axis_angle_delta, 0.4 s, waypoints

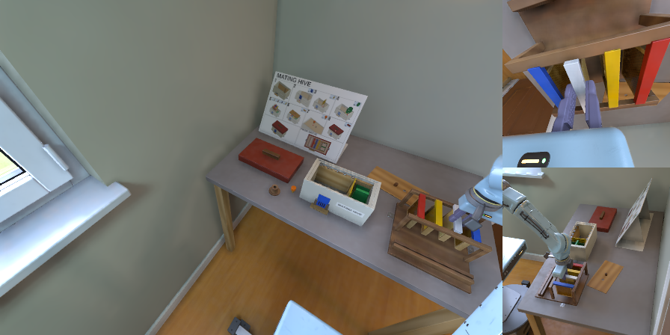R 596 -103 99, 0 0 -100, 0 100 0, 15. Base. Camera 8 228 640, 59 38 -72, 54 -84 0

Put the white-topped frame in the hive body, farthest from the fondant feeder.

position: -0.1 1.0 6.4; gripper: 0.9
base: 0.0 0.0 0.0
